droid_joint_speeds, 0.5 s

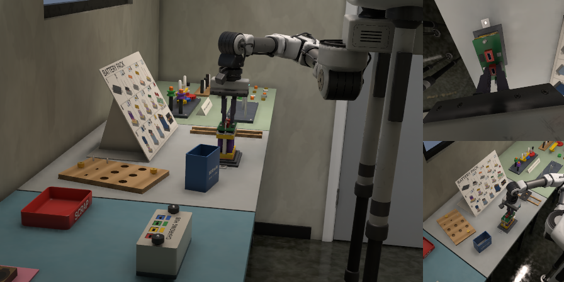R joints 80 95 -77 138 -77 95 -31, 552 -55 124, 0 1 -100, 100 0 0, 13. Torso joints 589. Base. Camera 381 1662 548, 12 -95 -28, -99 -14 4

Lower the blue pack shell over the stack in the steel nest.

[0.00, 0.01, 0.03, -0.01, 0.03, 0.01, 0.00, 0.78, 0.000, 0.000, 0.000, 0.000]
